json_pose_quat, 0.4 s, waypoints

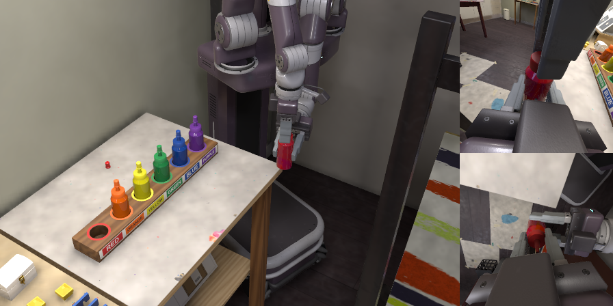R 343 -252 164, 0 0 -100, -68 73 0, 33. L 347 -252 102, 50 -82 -27, -85 -52 0, 41. Base. Camera 1146 -1083 997, -61 49 -62, 63 78 0
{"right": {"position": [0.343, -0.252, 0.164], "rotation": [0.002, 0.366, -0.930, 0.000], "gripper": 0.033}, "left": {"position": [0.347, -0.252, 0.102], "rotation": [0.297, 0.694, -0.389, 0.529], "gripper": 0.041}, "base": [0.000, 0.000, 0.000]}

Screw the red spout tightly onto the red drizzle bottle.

{"right": {"position": [0.344, -0.252, 0.164], "rotation": [0.003, 0.362, -0.932, 0.000], "gripper": 0.046}, "left": {"rotation": [0.293, 0.695, -0.386, 0.532], "gripper": 0.035}}
